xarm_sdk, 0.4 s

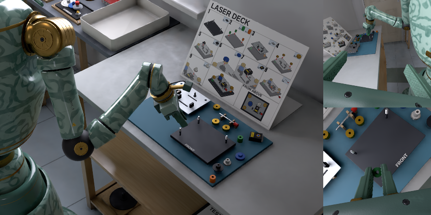R 216 -578 84, 18 -44 -88, -92 -39 0, 16. L 391 43 256, -40 -89 -22, -80 45 -39, 110. Base. Camera -965 -903 1195, 72 24 -65, 32 -95 0
right.set_servo_cartesian([216.0, -577.8, 84.3, -180.0, -28.2, -67.3])
right.set_gripper_position(127)
left.set_servo_cartesian([391.4, 42.9, 256.5, -118.9, -63.5, -177.6])
left.set_gripper_position(850)
base.move(0.0, 0.0, 0.0)

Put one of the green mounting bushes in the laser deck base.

right.set_servo_cartesian([215.5, -569.7, 78.5, -179.9, -27.8, -66.6])
right.set_gripper_position(3)
left.set_servo_cartesian([391.5, 42.3, 256.1, -119.0, -63.5, -177.5])
base.move(-0.1, -0.2, 0.0)
